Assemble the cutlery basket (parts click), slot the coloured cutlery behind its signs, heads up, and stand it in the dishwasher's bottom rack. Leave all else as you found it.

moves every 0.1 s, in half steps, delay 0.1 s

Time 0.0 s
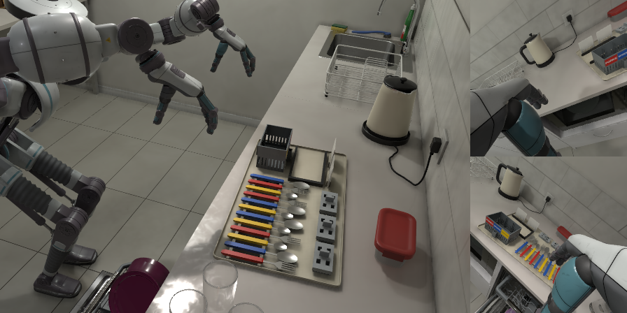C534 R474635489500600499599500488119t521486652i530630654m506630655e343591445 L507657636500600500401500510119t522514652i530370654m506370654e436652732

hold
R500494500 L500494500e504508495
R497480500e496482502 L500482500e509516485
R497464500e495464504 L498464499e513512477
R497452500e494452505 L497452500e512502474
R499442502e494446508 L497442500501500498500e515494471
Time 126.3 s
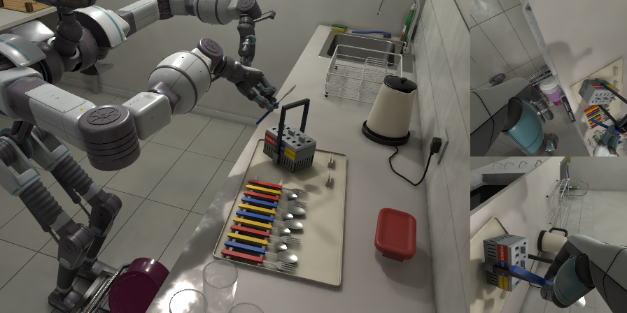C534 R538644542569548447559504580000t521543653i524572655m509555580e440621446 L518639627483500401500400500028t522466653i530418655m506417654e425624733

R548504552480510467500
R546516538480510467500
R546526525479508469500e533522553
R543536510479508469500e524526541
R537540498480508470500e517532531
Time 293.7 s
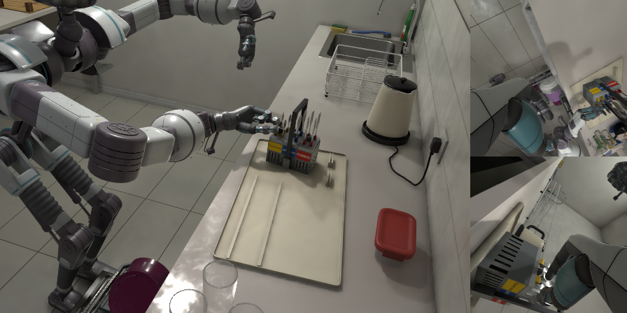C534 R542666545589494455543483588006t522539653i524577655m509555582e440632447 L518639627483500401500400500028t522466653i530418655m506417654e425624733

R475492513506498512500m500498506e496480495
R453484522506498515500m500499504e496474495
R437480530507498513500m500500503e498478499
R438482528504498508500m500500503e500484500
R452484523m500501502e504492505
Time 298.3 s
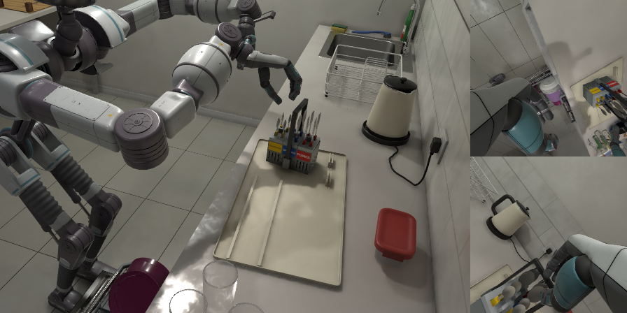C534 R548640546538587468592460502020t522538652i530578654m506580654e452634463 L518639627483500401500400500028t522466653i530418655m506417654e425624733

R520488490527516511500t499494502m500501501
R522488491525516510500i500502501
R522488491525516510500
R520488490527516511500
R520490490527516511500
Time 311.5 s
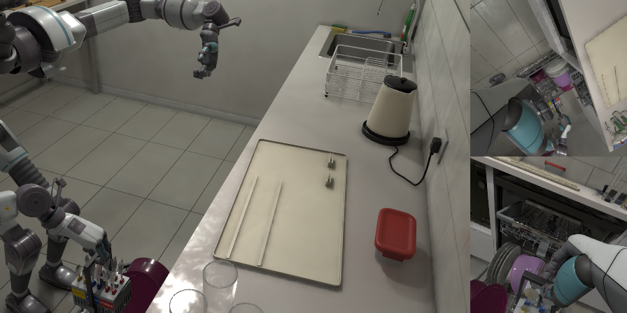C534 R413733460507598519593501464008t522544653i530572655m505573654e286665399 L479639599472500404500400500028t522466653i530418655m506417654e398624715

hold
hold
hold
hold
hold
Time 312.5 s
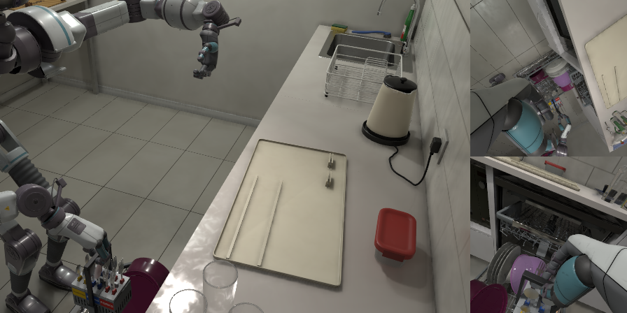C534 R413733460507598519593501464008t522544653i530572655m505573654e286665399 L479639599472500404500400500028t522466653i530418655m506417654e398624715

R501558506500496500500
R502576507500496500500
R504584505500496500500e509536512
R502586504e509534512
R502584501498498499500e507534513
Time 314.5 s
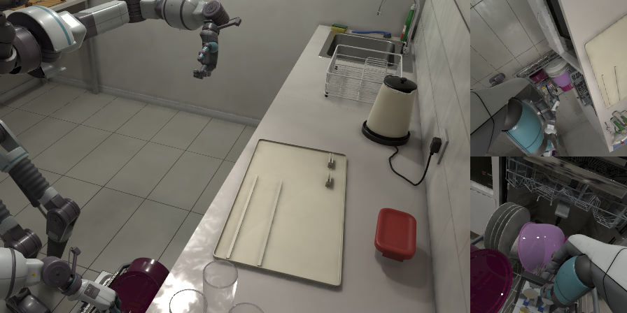C534 R414801462506598519595500468008t522544653i533571655m506573654e292696414 L479639599472500404500400500028t522466653i530418655m506417654e398624715

hold
hold
hold
R498504499t504524491i497482492m501491496
Rt501508498i498494498m500497499
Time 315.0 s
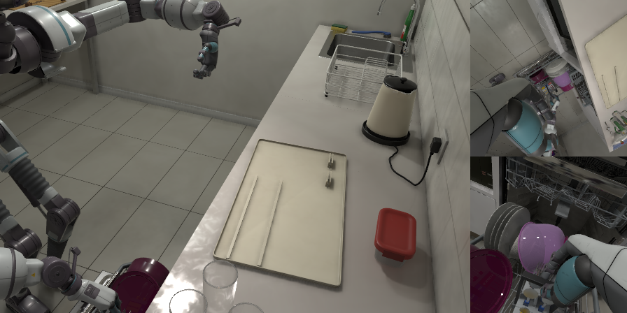C534 R414801462506598519595500468008t522544653i533571655m506573654e292696414 L479639599472500404500400500028t522466653i530418655m506417654e398624715

Rt500499500i500501500m499500500
Rm499501500
Ri501501500m500501500
Rt500500499m500501500
Rt500498500i500503500m500503500
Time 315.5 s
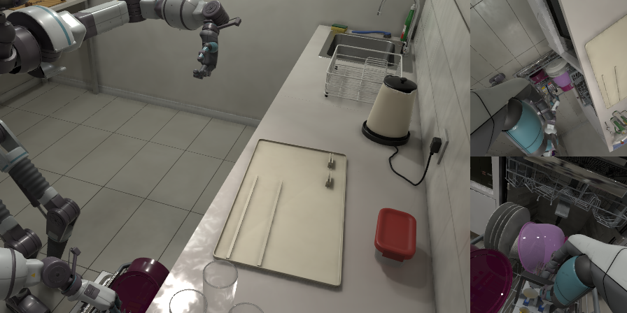C534 R414801462506598519595500468012t522542653i533574655m506575655e292696414 L479639599472500404500400500028t522466653i530418655m506417654e398624715

Rt499493500i499507500m500507500
Rt499490500i498511499m500511499
Rt499492500i498508500m500507500
Rt500496500i498503500m500502500
hold
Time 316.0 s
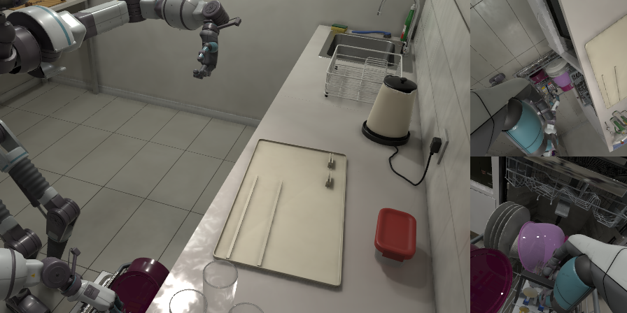C534 R413802461506598519595500468031t521533653i531584655m506585654e292696414 L479639599472500404500400500028t522466653i530418655m506417654e398624715

R502498501
R502488501m500499500
R500472500
R497452500
R493436502t500499500i500502500m500502500e490464477
R488420503t500495500i500505500m500505500e485456473
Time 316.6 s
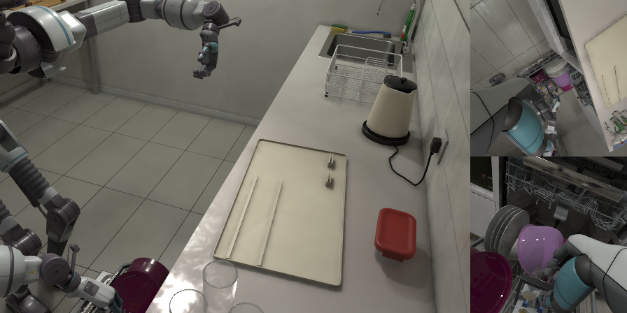C534 R414796462506598519595500468030t521532653i530583655m506583654e291694413 L479639599472500404500400500028t522466653i530418655m506417654e398624715

R482406507t500492500i500509500m500509500e479450471
R478398509t500489500i500511500m500510500e475446473
R475396509t500489500i500510500m500510500e475442473
R475394509t500493500e474442475
R473396509e475444476
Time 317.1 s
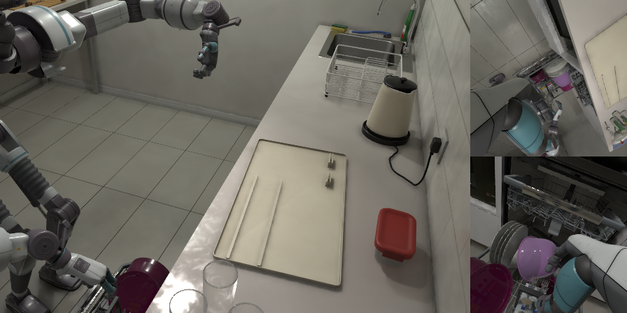C534 R409771463507598519595499468053t521522653i530595655m506595654e286681406 L479639599472500404500400500028t522466653i530418655m506417654e398624715

R475396509e477442477
R475400509
R481416505
R486440505
R493470502
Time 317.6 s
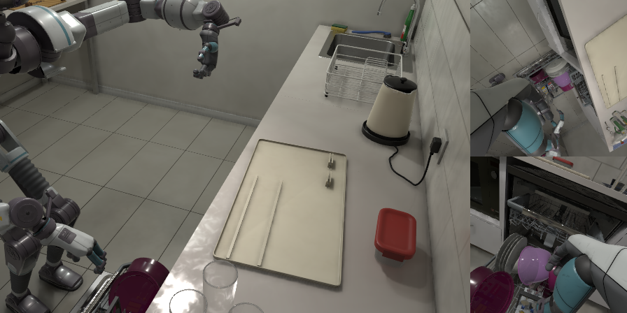C534 R403746465507598519595500468059t521518653i530598655m506598654e279667401 L479639599472500404500400500028t522466653i530418655m506417654e398624715

R499490502
hold
hold
hold
hold
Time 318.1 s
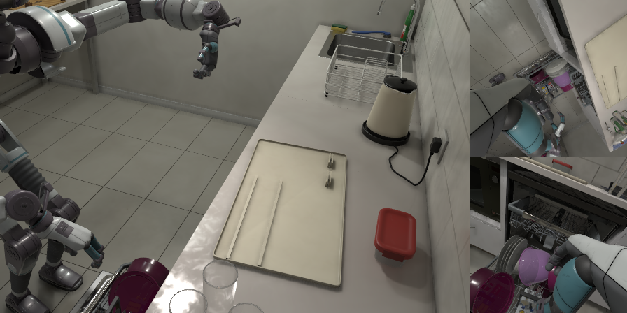C534 R402742466506598519595500468059t521518653i530598655m506598654e279665400 L479639599472500404500400500028t522466653i530418655m506417654e398624715

hold
hold
hold
hold
hold
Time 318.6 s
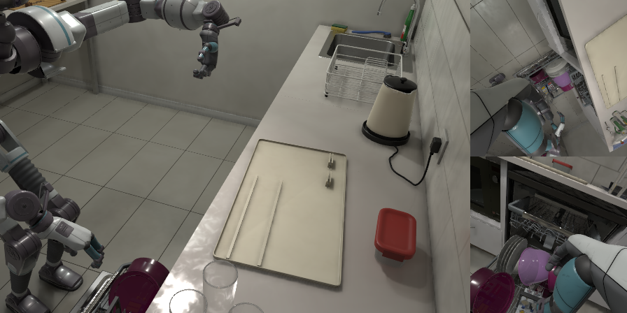C534 R402742466506598519595500468059t521518653i530598655m506598654e279665400 L479639599472500404500400500028t522466653i530418655m506417654e398624715

done
